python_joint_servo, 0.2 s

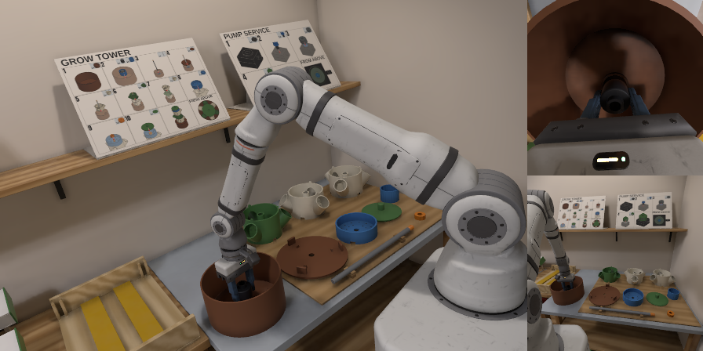R joints -16 52 99 0 29 16, 588 154 53, 0 0 -100, 0 100 0, 47. Torso joints 539. Camera -108 612 698, 71 -61 -36, -69 -71 -16
arm.servo_j([-0.284, 0.913, 1.731, -0.004, 0.498, 0.287])
arm.gripper.move(0.047)
torso.move(0.539)

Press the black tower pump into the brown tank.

arm.gripper.move(0.038)
